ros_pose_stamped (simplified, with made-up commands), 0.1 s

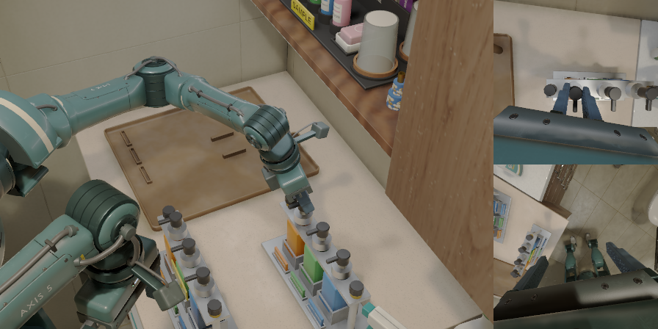R 416 -9 353, 0 0 -100, 0 -100 0, 110. L 496 454 174, 30 21 -93, 60 -80 1, 23. Base. Camera 750 -380 1063, -30 67 -67, 92 39 -2
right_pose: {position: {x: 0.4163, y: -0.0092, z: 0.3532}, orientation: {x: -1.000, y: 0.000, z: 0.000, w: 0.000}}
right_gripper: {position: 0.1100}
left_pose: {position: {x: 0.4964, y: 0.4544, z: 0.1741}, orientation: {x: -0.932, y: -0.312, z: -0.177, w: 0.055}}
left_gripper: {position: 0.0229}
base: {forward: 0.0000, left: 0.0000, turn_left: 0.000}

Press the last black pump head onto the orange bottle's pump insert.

left_pose: {position: {x: 0.4960, y: 0.4543, z: 0.1636}, orientation: {x: -0.932, y: -0.312, z: -0.177, w: 0.055}}
left_gripper: {position: 0.0140}
